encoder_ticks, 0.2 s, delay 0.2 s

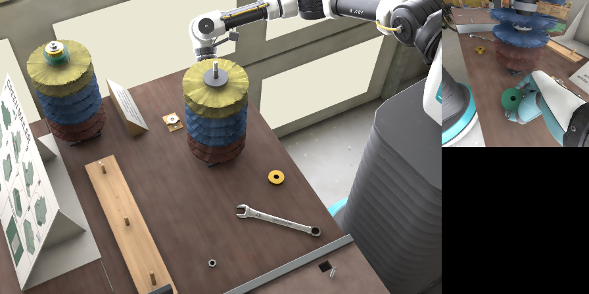R joints 6 67 73 115 -80 -47, 360 -486 17, -26 42 -87, 83 56 2, 33, tips 15 13 124, 15 79 125, 6 44 67, -10 40 60, -21 40 54. Torso joints 271. Base. Camera 942 383 1242, -32 -49 -81, -83 55 0
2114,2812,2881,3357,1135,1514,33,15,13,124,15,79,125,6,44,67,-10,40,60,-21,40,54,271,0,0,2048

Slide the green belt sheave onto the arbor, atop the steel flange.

2101,2837,2895,3384,1143,1521,18,16,36,120,17,56,121,6,44,63,-10,41,57,-21,41,51,271,0,0,2048
